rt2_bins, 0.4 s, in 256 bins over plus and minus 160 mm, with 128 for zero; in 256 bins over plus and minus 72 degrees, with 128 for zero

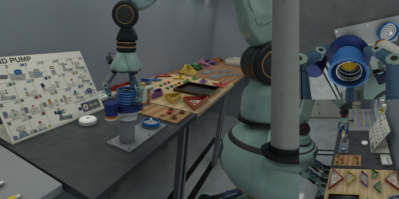R 329 184 161, -1 -1 -100, -67 -74 1, 72, tips 0 -50 147, 35 19 146, -36 24 146. Base. Camera -79 701 376, 50 -81 -31, -84 -54 4

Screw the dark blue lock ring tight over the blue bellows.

0 128 128 128 128 128 128 75 128 129 128 129 128 127 125 128 127 128 128 128
